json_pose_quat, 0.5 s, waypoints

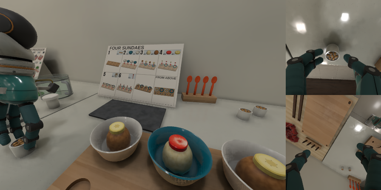R 272 -503 346, 20 -17 -97, -47 85 -25, 112, tips 0 -65 145, 12 64 147, -12 63 147. L 273 355 39, -26 -1 -96, 1 -100 1, 49, tips 0 34 145, 12 -33 147, -12 -33 147. Base. Head 19 22. Camera 196 31 221, 88 31 -38, 33 -94 0
{"right": {"position": [0.272, -0.503, 0.346], "rotation": [0.075, -0.254, 0.958, -0.108], "gripper": 0.112, "thumb": [0.000, -0.065, 0.145], "index": [0.012, 0.064, 0.147], "middle": [-0.012, 0.063, 0.147]}, "left": {"position": [0.273, 0.355, 0.039], "rotation": [0.006, 0.991, 0.003, -0.133], "gripper": 0.049, "thumb": [0.000, 0.034, 0.145], "index": [0.012, -0.033, 0.147], "middle": [-0.012, -0.033, 0.147]}, "base": [0.000, 0.000, 0.000], "head": [0.336, 0.384]}

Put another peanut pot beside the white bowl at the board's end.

{"right": {"position": [0.271, -0.503, 0.346], "gripper": 0.113, "middle": [-0.012, 0.064, 0.147]}, "left": {"position": [0.273, 0.356, 0.030], "rotation": [0.006, 0.991, 0.002, -0.131], "gripper": 0.048, "thumb": [0.000, 0.032, 0.145], "index": [0.012, -0.031, 0.147], "middle": [-0.012, -0.031, 0.147]}, "head": [0.335, 0.384]}
